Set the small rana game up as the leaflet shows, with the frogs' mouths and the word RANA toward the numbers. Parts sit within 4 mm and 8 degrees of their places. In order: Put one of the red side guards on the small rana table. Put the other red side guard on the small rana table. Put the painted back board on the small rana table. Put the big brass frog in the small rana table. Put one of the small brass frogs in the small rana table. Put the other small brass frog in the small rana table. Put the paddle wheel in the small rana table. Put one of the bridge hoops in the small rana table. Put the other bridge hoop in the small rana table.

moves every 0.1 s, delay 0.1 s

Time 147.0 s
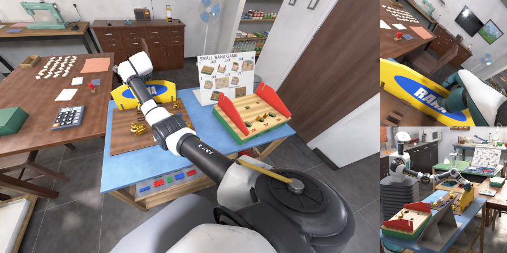C549 R438602416494598517468482593006t515535624i524556625m507556626r490540566l479539560e485582318 E466546

Rt503524491i498491496m499488494
R500496498i498490496m499487493r500500497l501501497
R500492499m499486493r500500497
R500485499l500500498
R500477499r500500497l500500498
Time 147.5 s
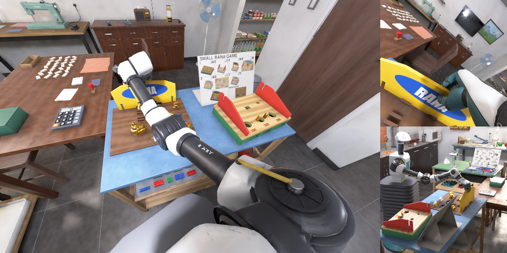C549 R438601415495599516468483593004t515538625i524557625m507556626r491540561l479540555e485581318 E466546

R500474498
R500476498t502522491r500501497l500501498
R500482498
R500490498
Rt501522491r499501499l500501498
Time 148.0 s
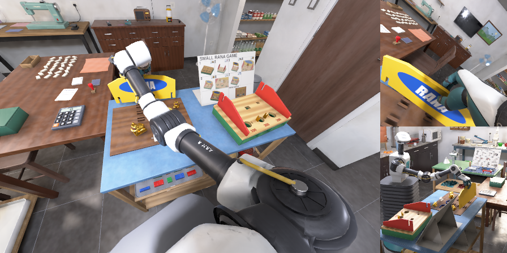C549 R438592416494598517468483593004t516537625i524557625m508555626r491541557l479540553e484577319 E466546

hold
hold
Ri498491497r500501499
hold
R499496498
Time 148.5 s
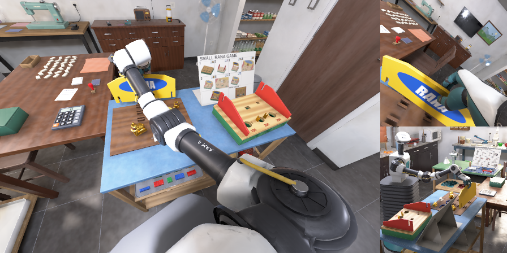C549 R438592416494598517468483593004t516537625i523557625m508555626r490542556l478541551e484577319 E466546

hold
hold
hold
R500488498
R501476499
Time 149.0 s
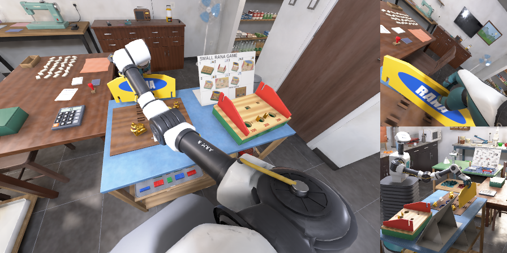C549 R438592416494598516468483593004t516537625i523557625m508555626r490542556l478541551e484577319 E466546

R501458500501498500500
R502448500500495500500
R502440498499492500500
R504440495498490500500
R505443490497488499500
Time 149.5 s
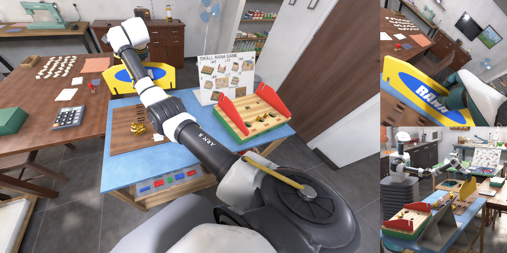C549 R438571416493599515461483591004t516537625i523557625m508555626r490542556l478541551e484562324 E466546

R506449486496486499500
R505463486496488499500t500522491m497486492r500501500l500501500
R504477489497492499500
R502489493499496499500
Rm501487493
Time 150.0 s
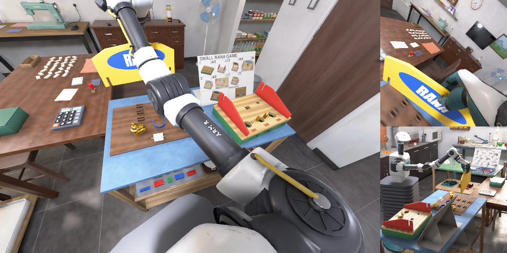C549 R440553411493599509446489583004t515537625i523557625m504554625r490543556l478542551e486550326 E466546

hold
hold
hold
E509496
E533486
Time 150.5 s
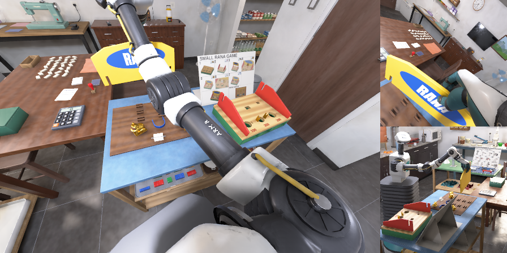C549 R441553411493599509445489583004t516537625i523557625m506554625r490543556l478542551e486550326 E466546

E564472
E588462
E594460
E576468
Rt499522491
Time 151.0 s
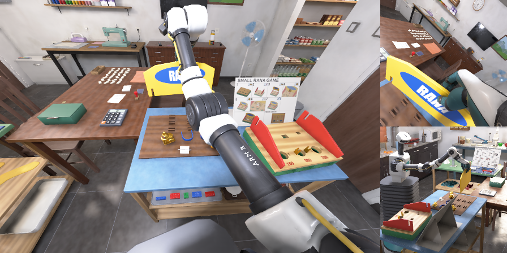C541 R506555417497599511478489597004t516537625i523557625m506554625r490543556l478542551e518552322 E487537

hold
hold
hold
hold
hold
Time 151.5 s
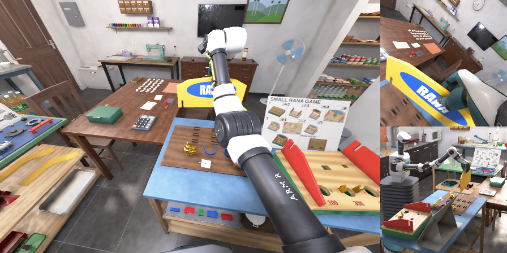C539 R526556415498599511489489599004t516537625i523557625m506554625r490543556l478542551e528553319 E493534

hold
B499499499
B495494494
B489487488
B482480481
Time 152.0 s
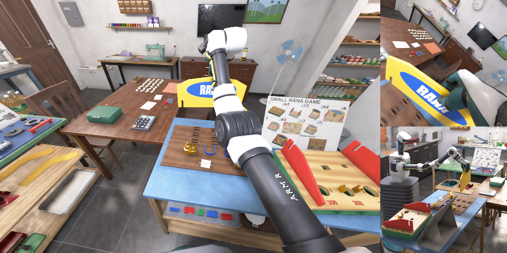C539 R527556414498599511488489599004t516537625i523557625m506555625r490543556l478542551e531553317 E493534

B476475475
B472470470
B468465466
B466463464
B465463463
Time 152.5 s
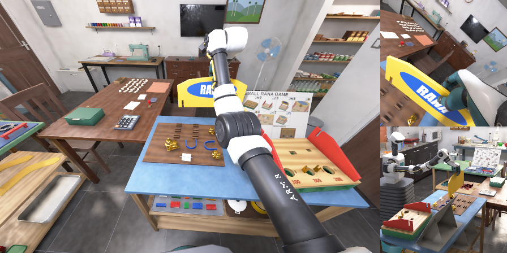C539 R527555414498599511489489599004t516537625i523557625m506555625r490543556l478542551e532553317 E493534

Rt498522491 B465463463
B468466466
B471469470
B476474474
B481480480
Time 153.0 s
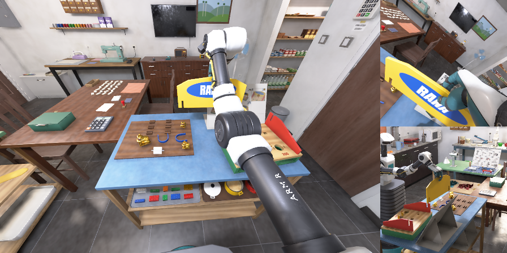C539 R526556415498599511489489599004t515537625i523557625m506555625r490543556l478542551e529553318 E493534

B488487487
B494493494
hold
hold
hold
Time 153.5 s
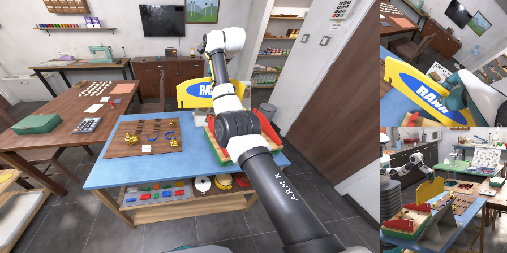C539 R525556415498599511488489599004t515537625i523557625m506555625r490543556l478542551e527553319 E493534

hold
hold
hold
hold
hold
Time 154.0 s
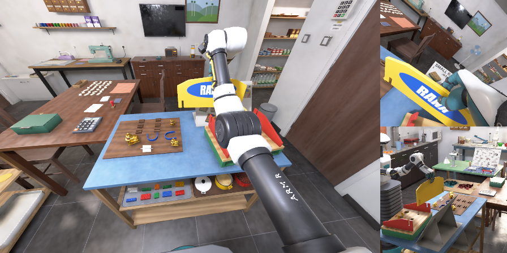C539 R526556415498599511489489599004t515537625i523557625m506555625r490543556l478542551e528553319 E493534

hold
hold
R509498500498500499500
R521498503496500498500
R539499503495498498500
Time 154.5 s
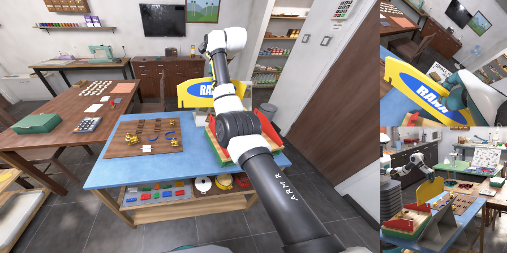C539 R528556415499600509488490599004t515537625i523557625m506555625r490543556l478542551e530550319 E493534

R551500501495494499500
R559502496498491501500
R559503493501489502500
R557507492504489501500
R553507494505490501500
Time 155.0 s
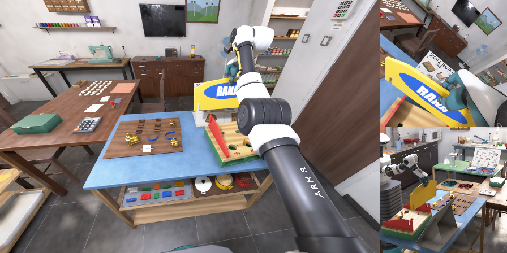C539 R554558415498600505476495597004t515537625i523557625m506555625r490543556l478542551e547544319 E493534

R540507496506493500500
R526506498504496500500
R511507498503498500500
R503506498t498521492i499492497
R498505497
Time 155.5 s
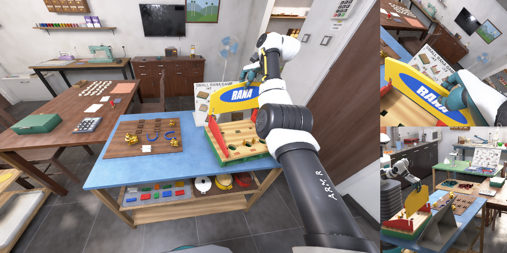C539 R569562415496599512468488594004t515537625i523556625m506555625r490543556l478542551e555549319 E493534

hold
R499498497
hold
hold
hold
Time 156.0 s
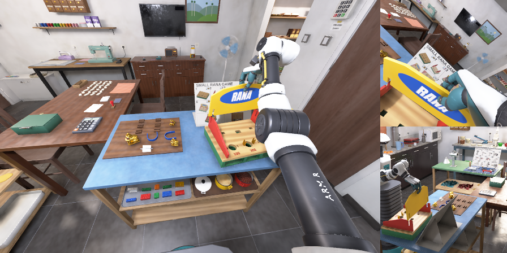C539 R569564415496599512468488594004t515537625i523556625m506555625r490543556l478542551e556550319 E493534

hold
hold
R498498497
R498498496
hold
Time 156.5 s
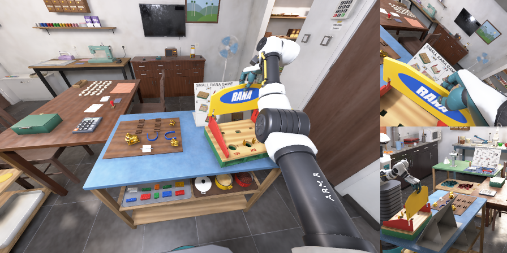C539 R569564415496599512468488594004t515537625i523556625m506555625r490543556l478542551e556551319 E493534

R499497497
hold
hold
R499497498498500500500
R499498499497501500500
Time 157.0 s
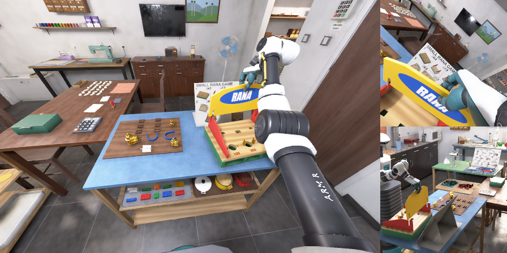C539 R569564415496599512468488594004t515537625i523556625m506555625r490543556l478542551e556550319 E493534

R498497499496501500500
R497498498497501500500
hold
R498498496499500500500
hold
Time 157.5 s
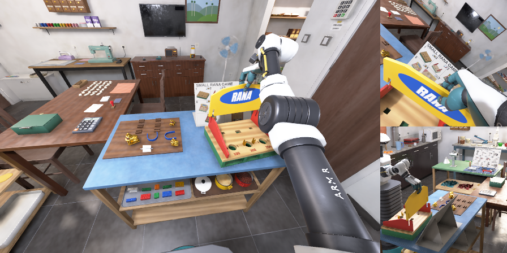C539 R569564415496600507469492595004t515537625i523556625m506555625r490543556l478542551e555540318 E493534

hold
hold
R498498497
hold
hold
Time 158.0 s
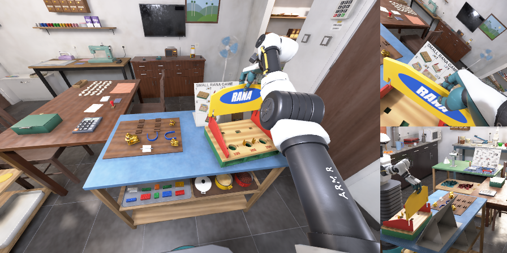C539 R569564415496600506469493595004t515537625i523556625m506555625r490543556l478542551e555537317 E493534

hold
hold
R498500496
R497503496500501500500
R497506496
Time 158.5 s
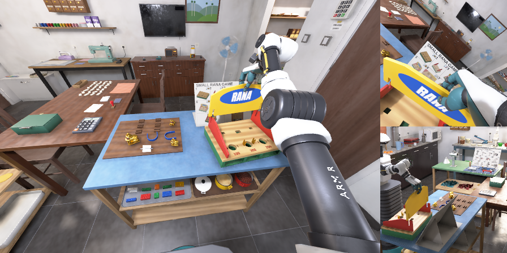C539 R568565415496600506469493595004t515537625i523556625m506555625r490543556l478542551e554540318 E493534

R498507496
R499509496
R499512496
R499515497
R499516497
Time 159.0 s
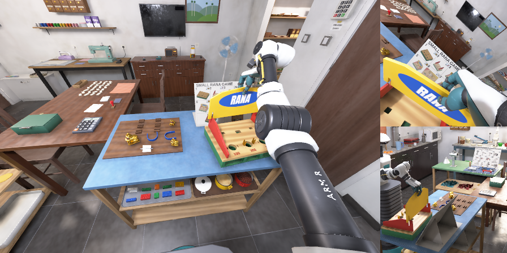C539 R568570415496600506470493595004t515537625i523556625m506555625r490543556l478542551e555551319 E493534

R499514497
R498512497
R499508497
R499507497t499522491i499493497m499486492
R499504497500500500500
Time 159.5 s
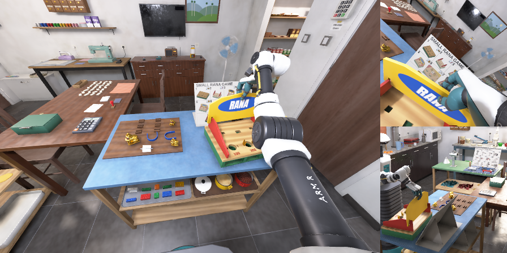C539 R568578415496600506470493595004t515537625i523556625m506555625r490543556l478542551e556558318 E493534

R499504498
R499501498
hold
hold
R499503497
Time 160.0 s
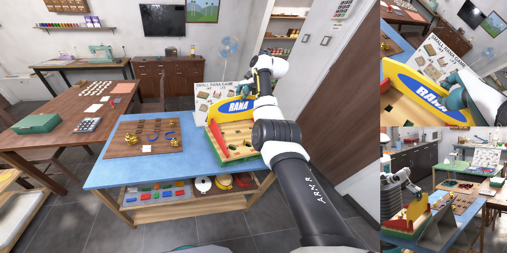C539 R568580415496600506470493595004t515536625i524555625m509554625r490543556l478542551e556559318 E493534

R498509497
R499515497
R499515498t500522491i499495498m496486492
R499514498
R498512498
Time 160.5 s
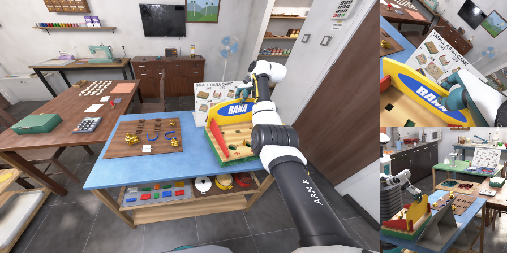C539 R568586415496600506470493595004t515536625i524556625m509554625r490543556l478542551e556565318 E493534

R499506498
R499502497t500517494i499496498m496488493
R499499497t500506498i500499499m498496498
Rt500499500i500501500m501501500
Rt500497500i500503500m502503500
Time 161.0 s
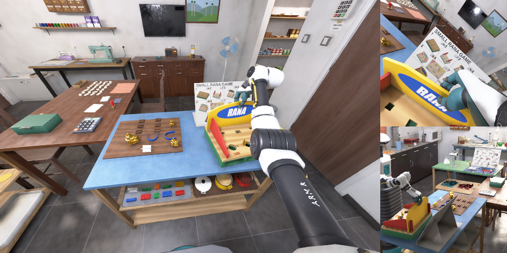C539 R568589415496600506470493595005t515535625i524556624m508554625r490543556l478542551e556567318 E493534

Rt500495500i500505500m502505500
Rt500490499i501512500m501513499r500498503l501498502
Rt500492499i500508501m499511500r500497504l500499503
Rt500496500m499507501r500499505l500499504
Rm497501501r500499503l500499503
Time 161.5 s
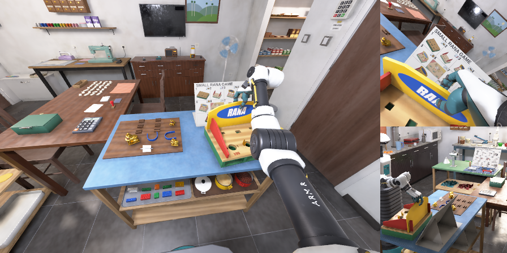C539 R568589415496600506470493595026t515526624i525567625m509567625r490541559l478541553e556567318 E493534

Rr500500502l501497504
R499497498r500500502l501498503
R499493498m499500500r500500502l501499503
R499487498r500500502
R499480497r500500502
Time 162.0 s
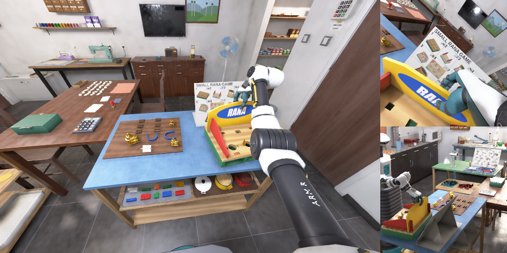C539 R568588415496600506470493595026t515526625i524567625m507567625r490541563l479538558e556565318 E493534

R499476496r500500502l500500501
R499477496r500500502
R499482497
R499490498
hold
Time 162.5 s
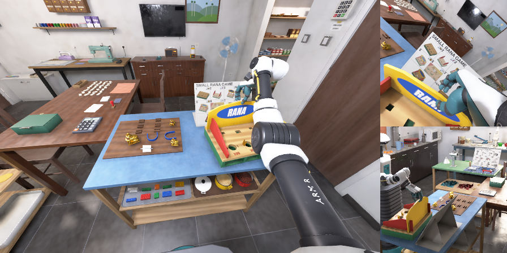C539 R568579414496600506470493595026t515526625i524567625m506567625r490540566l479538559e556560319 E493534

R499498498
hold
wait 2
R498491499499501497500t500495500i500505500m500505500
R497485501498503494500t500483500i500517500m500517500
R489480504499507491500t500476500i500525500m500525500
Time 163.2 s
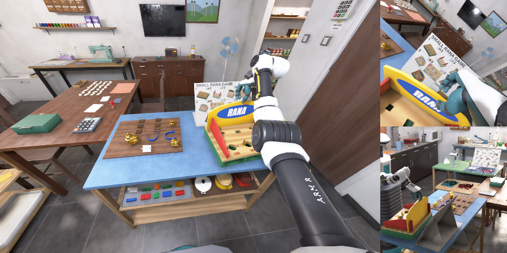C539 R568578415498600505470495595030t515524625i524569625m506569626r490540566l479538559e554555319 E493534

R481484505501510488500
R476489503503512487500
R476493500504512489500t500496499
R482497498503510493500
R488498497502507495500
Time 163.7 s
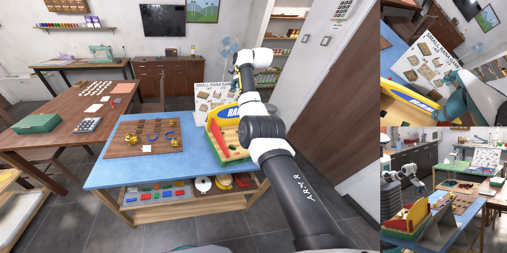C539 R561572417516599506486496599075t515502625i524592625m506593626r490540566l479538559e543559320 E493534

R494499497501504498500
hold
hold
R499498498
hold
E492500
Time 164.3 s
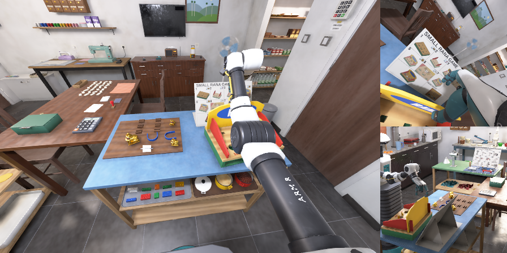C539 R559573417519598507491495599076t515501624i524592625m506593625r490540566l479538559e541561320 E493534

E469500
E436501
E402502
E379503
E372503
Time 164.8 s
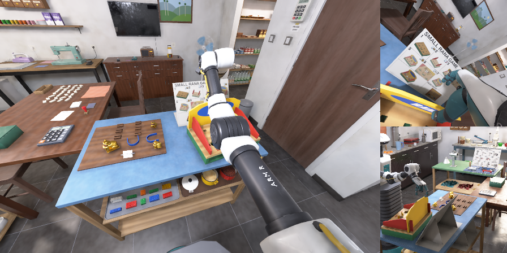C539 R507573426516598511464495593076t515501624i524592625m506593626r490540566l479538559e516561328 E477534

E382502
E408501
E444501
hold
hold
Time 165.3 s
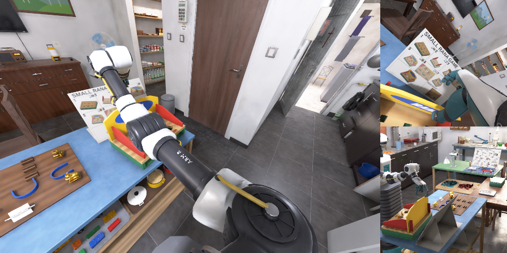C537 R410573406509598518423495564076t515501624i524592625m506593625r490540566l479538559e466562325 E448535

hold
hold
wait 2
B500500501
B500500507
B500500517
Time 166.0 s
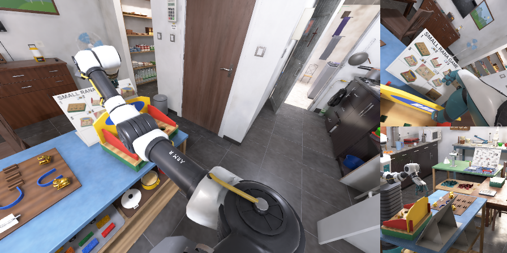C537 R407573405508598518422495562076t515501624i524592625m506593625r490540566l479538559e464562325 E447535

B500500529
B500500540
B500500551
B500500560
B500499567
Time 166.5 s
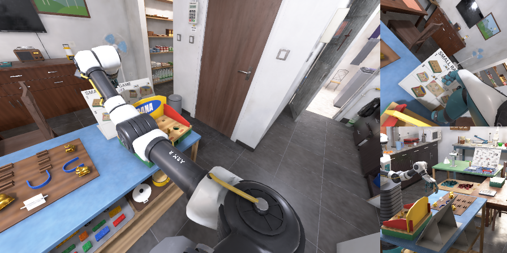C537 R407573404508598518422495562076t515501624i524592625m506593625r490540566l479538559e464561325 E447535

B500499573
B501500577
B501500581
B500500581
B500500581
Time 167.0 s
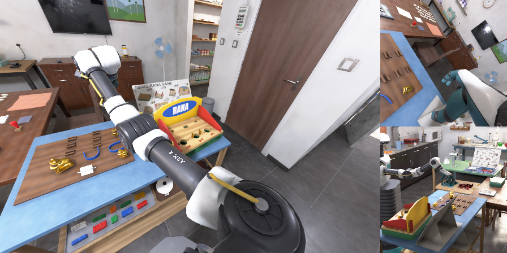C538 R407573404508598518422495562076t515501624i524592625m506593625r490540566l479538559e465561324 E447535

B500500576
B500499573
B500499567
B500500559
B500500549
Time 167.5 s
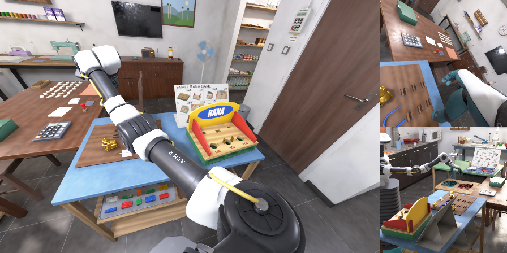C537 R407573405508598518422495562076t515501624i524592625m506593625r490540566l479538559e464561324 E447535

B500500539
B500500527
B500500515
hold
hold
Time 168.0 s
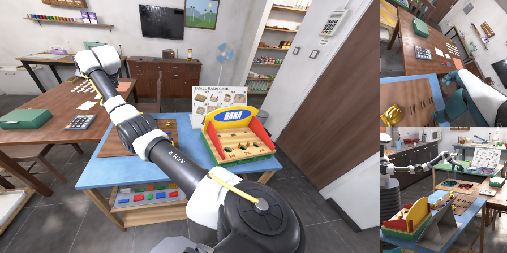C537 R407573405508598518422495562076t515501624i524592625m506593625r490540566l479538559e465562325 E447535

hold
hold
hold
R501507495501502499500
R502518492501504497500
R503535487501508495500
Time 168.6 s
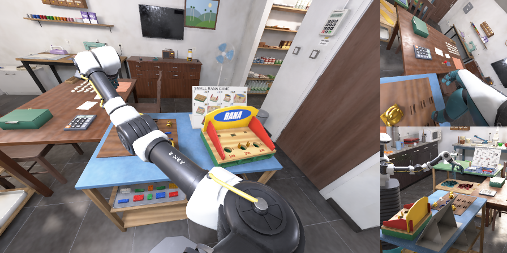C537 R407576404510598519423496564076t515501624i524592625m506593625r490540566l479538559e464565324 E447535

R505545483502510494500
R507553480502511494500
R509553480503512494500
R511553480503512495500
R512551481503511495500
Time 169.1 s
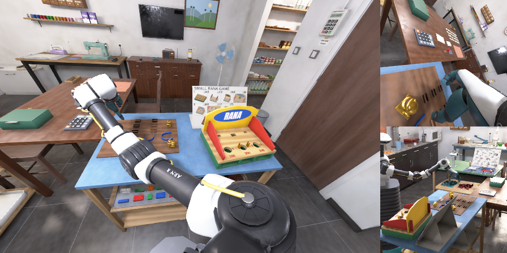C537 R411601396522596519436500577076t515501624i524592625m506593625r490540566l479538559e465587315 E447535

R511544484502509496500
R509535487502508497500
R506524492
R504514496501502499500
R502506499
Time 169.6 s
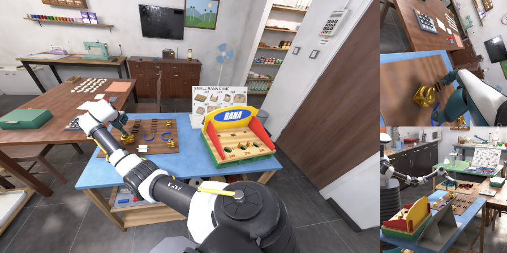C537 R415617391528594519445500583076t515501624i524592625m506593625r490540566l479538559e467598309 E447535

hold
hold
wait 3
R500498500
hold
hold
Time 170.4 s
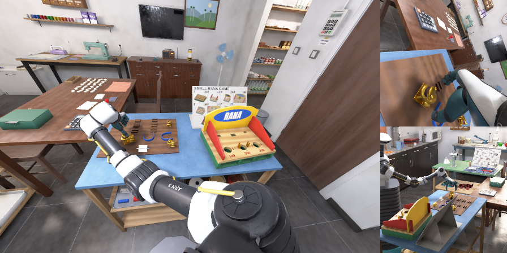C537 R415618391529594519445500583076t515501624i524592625m506593625r490540566l479538559e467598309 E447535

R500498499
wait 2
R502506500
R503515501
R504525502
R504527503
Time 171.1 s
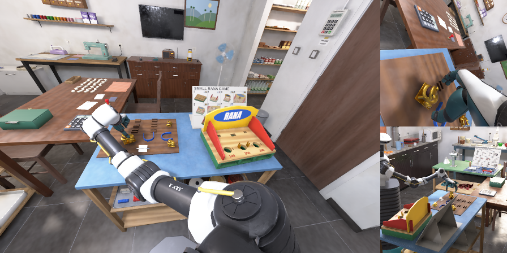C537 R416623392529594519445500583076t515501624i524592625m506593625r490540566l479538559e469600309 E447535

R505528502
R505525501
R503518500
R502512500
R501505500
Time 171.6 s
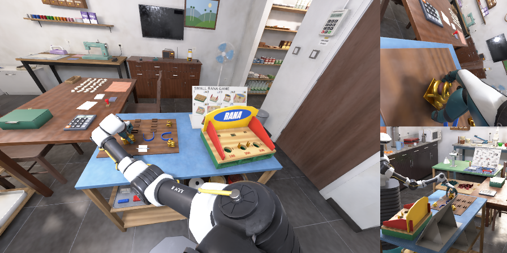C537 R417635393529594519445500583076t515501624i524592625m506593625r490540566l479538559e472604308 E447535

hold
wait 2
Rt500506500i500495500m500495500
hold
Rt500506500m500495500
Rt500506500i500495500m500495500
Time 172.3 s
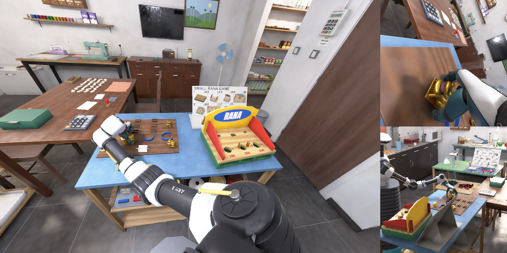C537 R418636394529594519445500583067t515506624i524588625m506588626r490540566l479538559e472604308 E447535

Rt500505500i500495500m500495500
Rt500505500i500495500m500495500
Rt500504500i500495500m500495500
Rt500504500i500495500m500495500
Rt500499500i499500500m500495500
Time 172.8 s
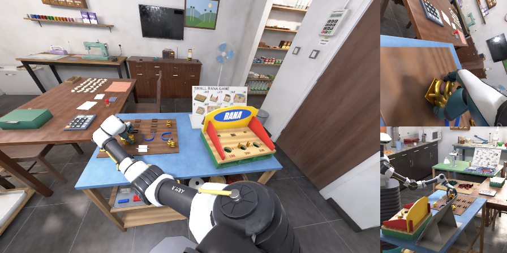C537 R418636394529594519445500583055t515512624i524582626m506581626r490540566l479538559e472604308 E447535

Rt500503500i499498500m500498499
Rt500512499i499494499m500495498r500500498l500501499
Rt501521497i499490499m500492498r500500497l501500497
R501495498t501523497i499489499m500490498
R500491498t501523496i499488499m500489498r500500497l501501497
